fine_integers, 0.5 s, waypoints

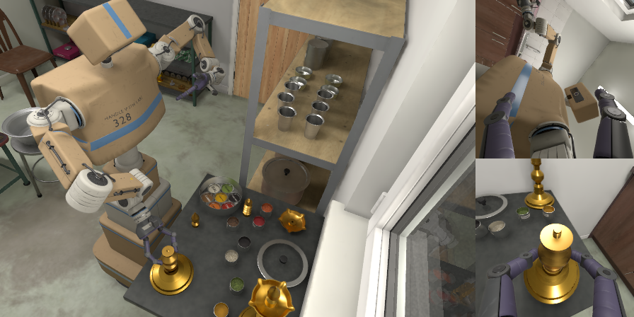R 456 -315 128, 76 -24 -61, -27 -96 3, 47, tips 0 -33 145, 0 31 146. L 182 237 407, -7 -97 21, 51 15 85, 126, tips 0 75 146, 0 -74 147. Base. Camera 837 -690 1119, -28 65 -70, 89 45 7
45600,-31537,12824,26648,-3533,13140,4710,0,-3255,14543,0,3115,14601,18157,23668,40650,13383,3083,-5030,12610,0,7455,14602,0,-7406,14654,0,0,0

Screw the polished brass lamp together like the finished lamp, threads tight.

45605,-31520,12666,26657,-3548,13140,3238,0,-795,13770,0,-367,13315,18151,23665,40651,13382,3086,-5032,12610,0,7458,14600,0,-7410,14652,0,8,1
